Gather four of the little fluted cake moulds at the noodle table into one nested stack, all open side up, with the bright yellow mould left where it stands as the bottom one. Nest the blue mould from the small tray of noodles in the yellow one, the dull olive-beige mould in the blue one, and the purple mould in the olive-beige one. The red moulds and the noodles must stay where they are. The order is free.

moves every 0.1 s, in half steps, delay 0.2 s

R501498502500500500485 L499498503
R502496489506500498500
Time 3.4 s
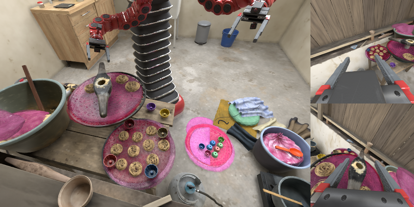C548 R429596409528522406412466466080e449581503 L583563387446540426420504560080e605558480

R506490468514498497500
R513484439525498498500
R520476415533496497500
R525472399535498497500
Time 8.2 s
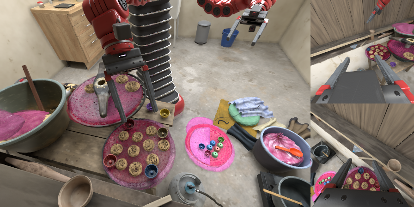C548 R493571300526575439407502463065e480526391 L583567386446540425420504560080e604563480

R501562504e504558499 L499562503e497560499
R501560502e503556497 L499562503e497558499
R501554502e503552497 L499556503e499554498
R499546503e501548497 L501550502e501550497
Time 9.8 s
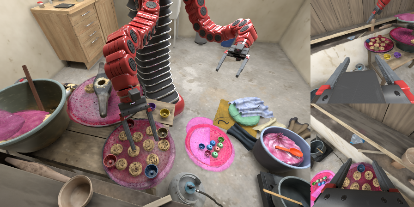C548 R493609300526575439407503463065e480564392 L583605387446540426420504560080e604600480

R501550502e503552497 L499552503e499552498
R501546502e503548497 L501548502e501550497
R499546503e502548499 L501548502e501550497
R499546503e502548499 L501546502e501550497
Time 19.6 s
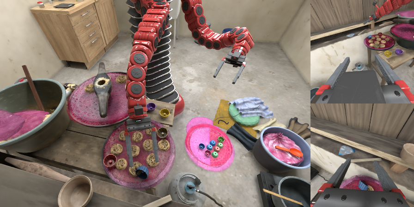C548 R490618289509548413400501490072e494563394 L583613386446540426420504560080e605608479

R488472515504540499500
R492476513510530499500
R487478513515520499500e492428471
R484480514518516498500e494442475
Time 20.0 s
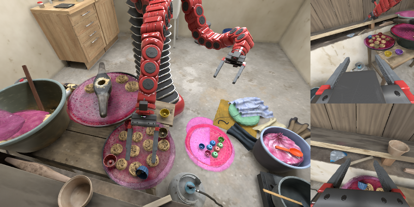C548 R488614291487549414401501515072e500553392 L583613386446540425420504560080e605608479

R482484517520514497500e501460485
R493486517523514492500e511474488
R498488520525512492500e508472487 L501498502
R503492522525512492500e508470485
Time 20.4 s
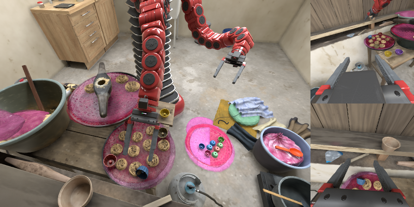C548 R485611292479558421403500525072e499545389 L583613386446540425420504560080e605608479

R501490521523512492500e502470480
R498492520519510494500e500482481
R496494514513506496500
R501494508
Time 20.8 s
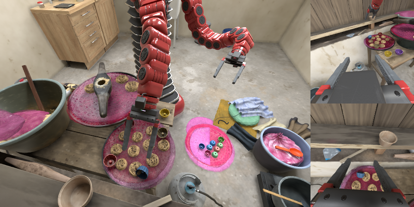C548 R485610295477569432406501533072e500540387 L583613386446540426420504560080e605608479

L499496503
hold
hold
hold
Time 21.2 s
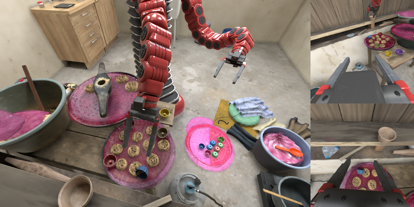C548 R485610296477573435406501534072e500539387 L583613387446540425420504560080e605608479

hold
R499500504 L501500502
R499508504e506520498 L501510502e501510497
R499522504e506532498 L501522502e501524497
R501536502e506548498 L499538503e501540497
R501550502e505558496 L501550502e499550498
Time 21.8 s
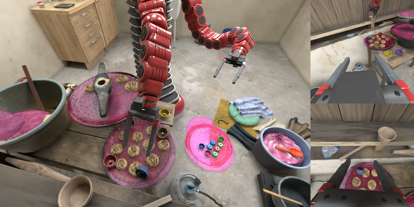C548 R485611296477573435406500534072e500541387 L583614387446540426420504560080e605610480

R501556502e505562496 L499556503e497554499
R501552504e503558497 L501554502e499552498
R501548504e503554497 L499550503e501550497
R499546504e501554497 L501548502e501550497
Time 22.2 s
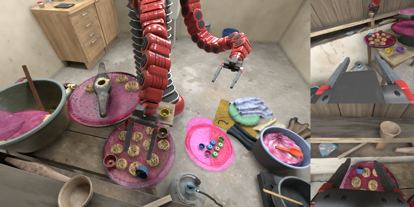C548 R485620296477573435406500534072e500550387 L583623387446540426420504560080e604619480

R499548504e503556497 L501548502e501550497
R499546503e503554497 L501546502e501550497
R499546503e503554497 L501546502e501550497
R499546503e501554497 L499546503e501550497
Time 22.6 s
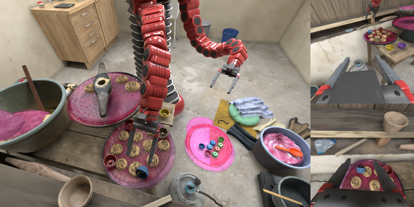C548 R485629296477573435406500534072e500559387 L583632387446540425420504560080e604627480

R499548504e503554497 L501548502e501550497
R501544504e503552497 L499546503e501548497
R501542504e503550497 L501544502e501546496
R501542502e503550497 L499544503e501546497
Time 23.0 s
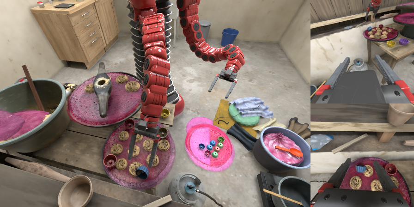C548 R485638296477573435406500534072e500568387 L583640387446540426420504560080e604636480

R499542503e501550497 L500544500e501546497
R499544503e501552497 L500544500e501548497
R499540503e501550497 L501540502e503548495
R501532504e502544499 L501534502e504544494
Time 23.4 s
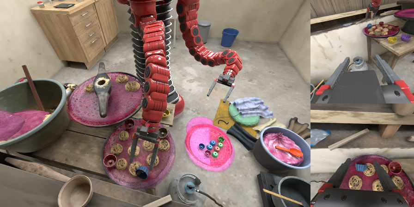C548 R485646296477573435406500534072e500576387 L583649386446540426420504560080e604644480

R501518504e501530497 L501520502
R501506504e501514497
R499500503
hold
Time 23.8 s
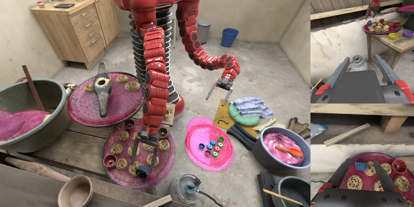C548 R485651296477573435406500534072e500581387 L583654386446540425420504560080e605650479

L499500503
hold
hold
R497516497501504502500
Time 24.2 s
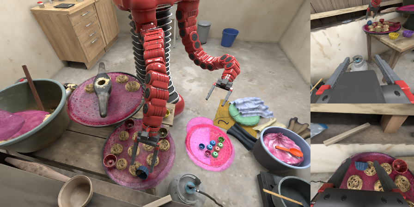C548 R485652296477573435406500534072e500581387 L583654387446540425420504560080e605650479

R493536492501506504500
R494552487501506504500
R493552485501506502500
R494546489501504502500
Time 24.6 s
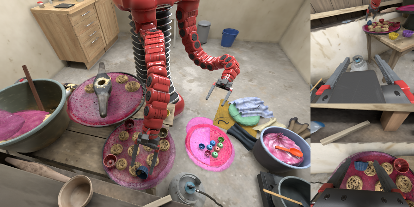C548 R484656295474573436407499537072e501588385 L583654387446540425420504560080e605650479

R497538491
R498524494
R500516500
R500502500e491512499
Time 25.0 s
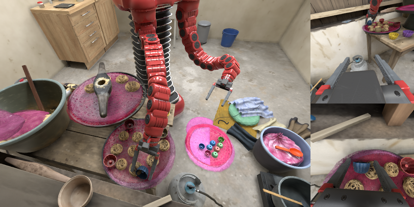C548 R483664293472573438408497539072e500601384 L583654387446540425420504560080e605650479

Re495504497
hold
R499496504500498500497
hold
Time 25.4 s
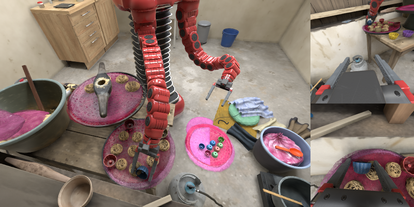C548 R483665292472573437408498539072e499602384 L583654387446540425420504560080e605650479

hold
R501494504499500498497
R501496504499500498497
R501496504500500500497
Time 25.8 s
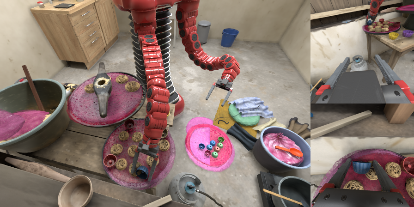C548 R483665292473573437407498538067e499600383 L583654387446540425420504560080e605650479

R499496504500500500497
R499496504500500500497
R499494503498500501497
R499496504500500500497
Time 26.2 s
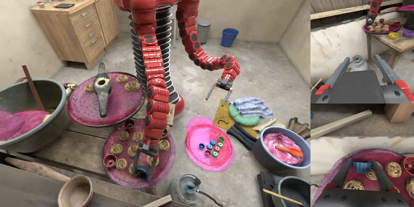C548 R483665292473573437407498538061e499600383 L583654387446540425420504560080e605650479

R499498504500500500497
R499498504500500500497
R499496504500500500497
R499496504500500500497
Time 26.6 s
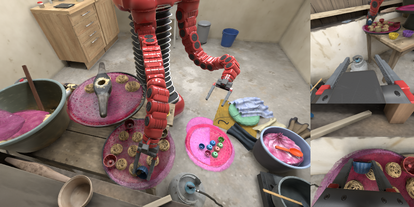C548 R483665292473573437407498538056e499600383 L583654387446540425420504560080e605650479

hold
R499496503500500500497
R499496503500500500497
R499496503498500501497
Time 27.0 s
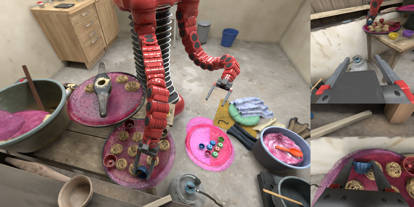C548 R483665292473573437407498538054e499600383 L583654387446540425420504560080e605650479

R501496504498500501497
R501496504498500501497
R501496504500500500497
R499496504500500500497
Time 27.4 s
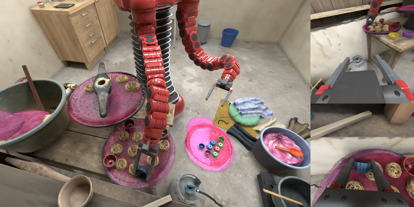C548 R483665292473573437407498538052e499600383 L583654387446540425420504560080e605650479

R499496504500500500497
R499496504500500500497
hold
R499498504500500500497
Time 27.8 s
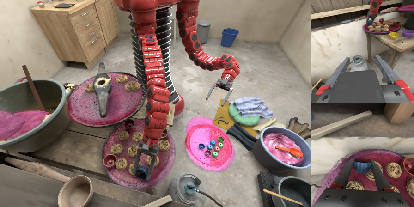C548 R483665292473573437407498538052e499600383 L583654387446540425420504560080e605650479

hold
hold
R499490504500500500497e501514502 L501492502e499494498
R499482504e501506502 L501484502e499488498
R499470503e501492502 L501472502e501474497
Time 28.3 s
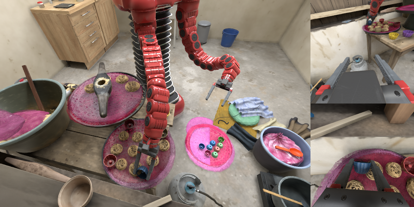C548 R483665292473573437407498538051e499600383 L583654387446540425420504560080e605650479

R499460503e500476500 L499464503e501464497
R497450505e500462500 L499452503e501454497
R499440504e500450500 L499442503e501446496
R499432504e502438499 L501432502e503440495
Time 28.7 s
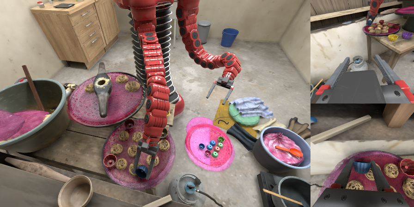C548 R483659292473573437407498538051e499596384 L583649387446540426420504560080e605644479

R499434504e499444498 L501436502e503442495
R499436504e500446500 L500438500e503442495
R499442504e500454500 L501444502e501446497
R499442504e500454500 L499444503e501446497
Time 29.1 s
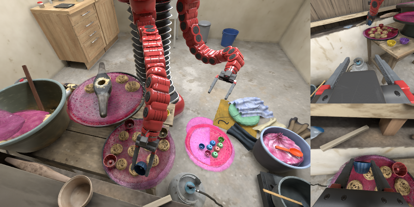C548 R483649292473573437407498538051e499584384 L583638387446540425420504560080e605634479

R499444504e500456500 L499444503e501446497
R499444504e500458500 L501446502e499448498
R501444504e500458500 L501444502e501448496
R499450504e500462500 L501450502e499452498
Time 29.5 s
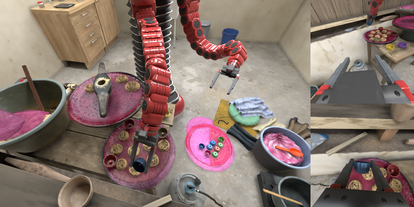C548 R483639292473573437407498538051e499575384 L583629387446540426420504560080e605625479

R499446504e500460500 L499448503e501450497
R499448504e500460500 L499450503e499450498
R499442504e500456500 L501444502e501446497
R499442504e500456500 L501444502e501446497
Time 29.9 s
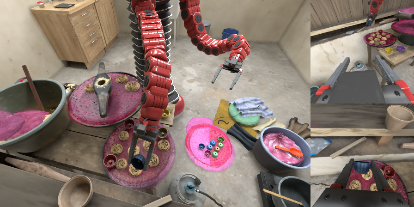C548 R483631292473573437407498538051e499566384 L583620387446540426420504560080e605616479

R499444504e500458500 L501446502e501448497
R499448504e500462500 L499450503e499450498
R499446504e500460500 L499448503e499448498
R499442504e500456500 L501444502e501446497
